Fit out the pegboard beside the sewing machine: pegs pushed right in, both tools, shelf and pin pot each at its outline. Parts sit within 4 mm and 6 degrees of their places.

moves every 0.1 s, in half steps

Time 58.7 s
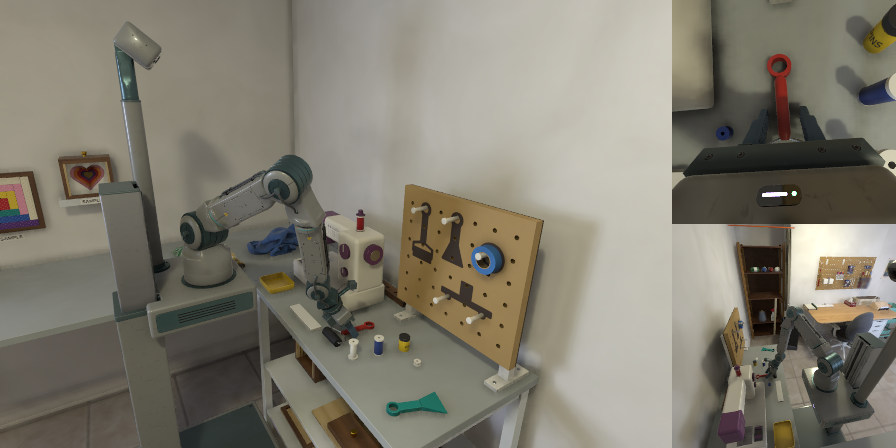C518 R513675514546585527551500414043e469543475

R500500500500500500460
R500500500500500500460
R500500500500500500461
hold
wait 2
R504470501501500496500
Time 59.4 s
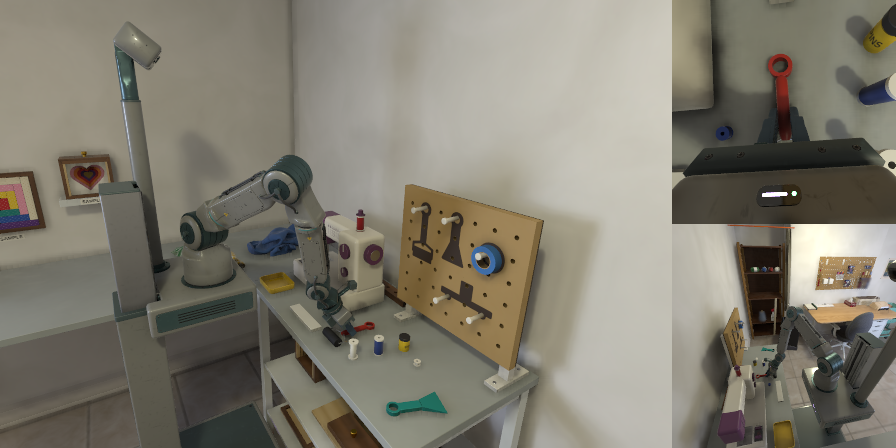C518 R513675514546585527551500414017e469543475

R510442503505500488500
R519422505509500474500e455466473
R525420508515500463500e453484456
R535418508517500457500
R536420507519500456500
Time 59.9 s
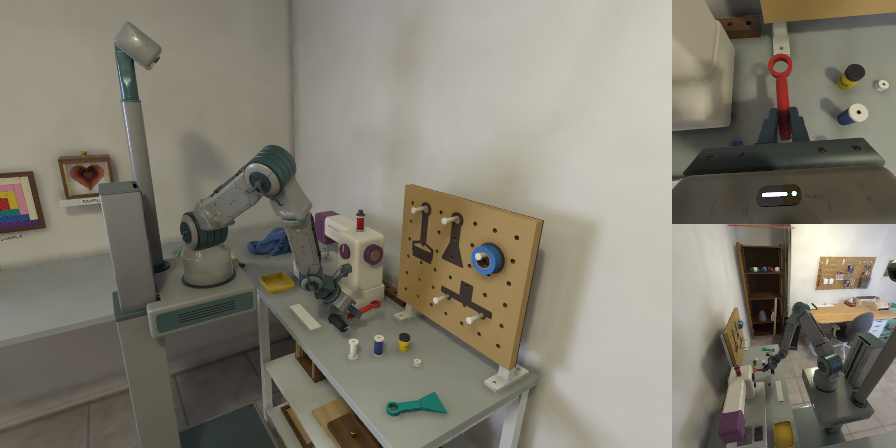C518 R517659515561572532550496414017e458536467

R536418507520500454500
R537414505521500455500
R540410505523500457500e468526450
R541410503523500457500e475528455
R541410500521500455500e481534461
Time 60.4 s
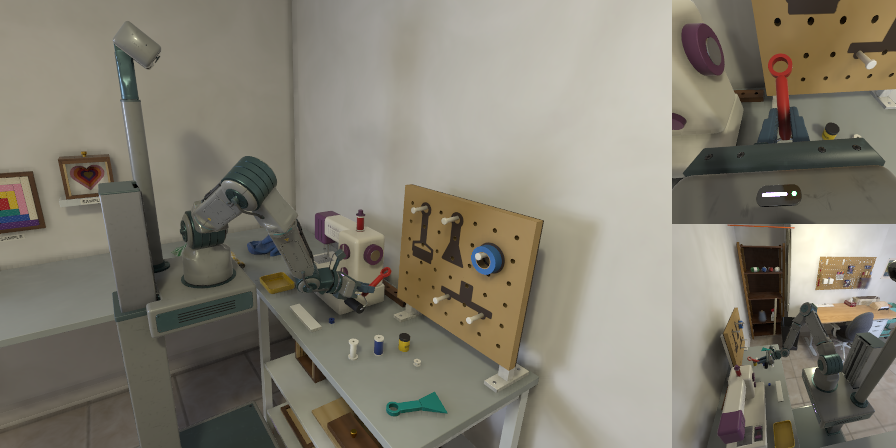C518 R528635517584533543548492413017e449542454

R543408499521500455500e486538467
R541410498521500455500
R541412498521500455500
R539414494521498455500
R539418491525496458500
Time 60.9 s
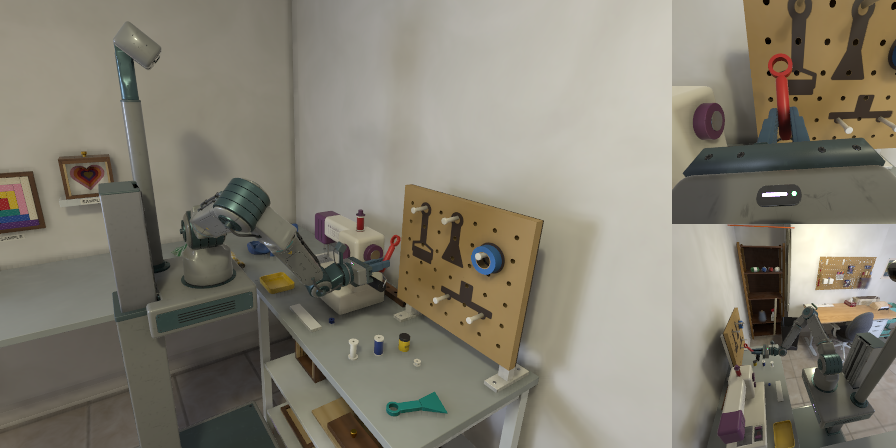C518 R538614516589494545545490411017e447552447

R539422488528494461500
R536426485531492463500
R536432485531490466500
R534440487531490469500
R535456498524492478500
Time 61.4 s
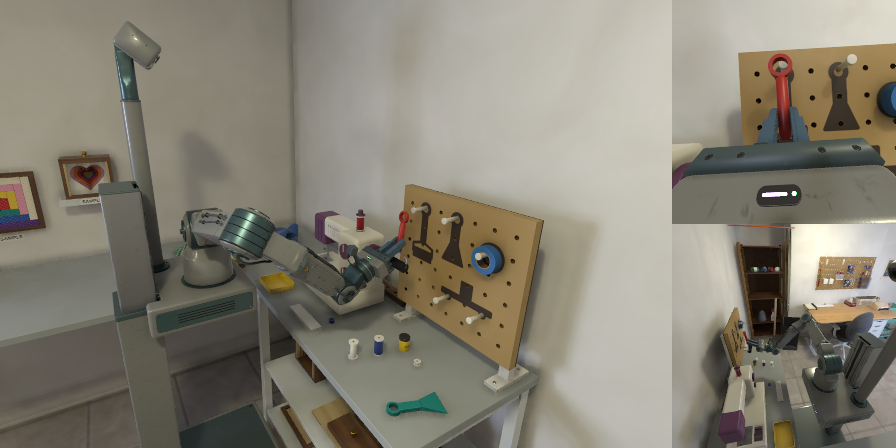C518 R548593513575451544549498413017e451568443

R533474507514494486500
R522486508
hold
R500500500500500500500
hold
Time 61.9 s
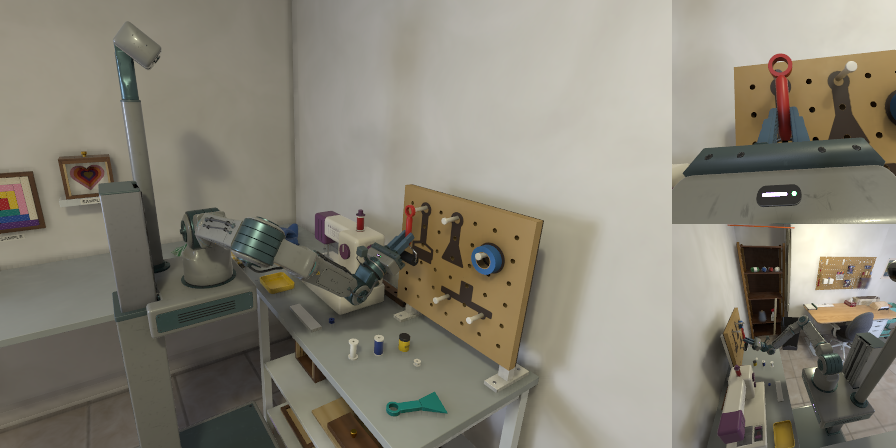C518 R553590514570443543552500414017e455572445

hold
R506502508499498502500
R514504517497498500500
R520504522497498500500
R523502519
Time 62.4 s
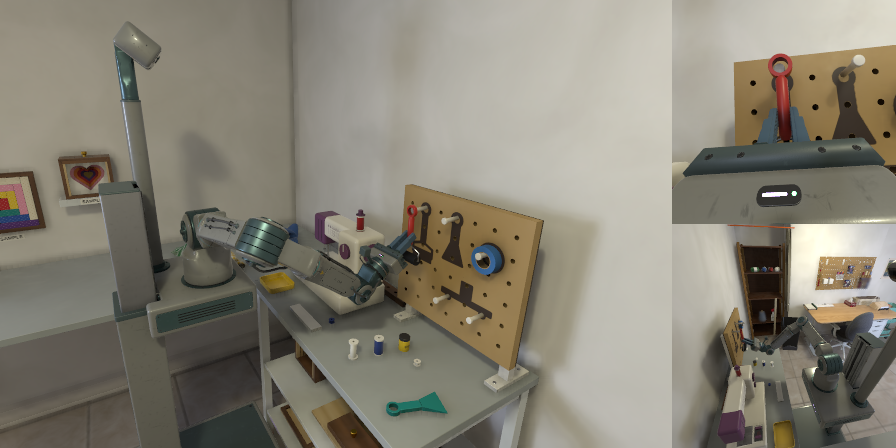C518 R556591516570444545553499415017e458572447

R524500515
R524502515
R523506514
R518506513
R512504507
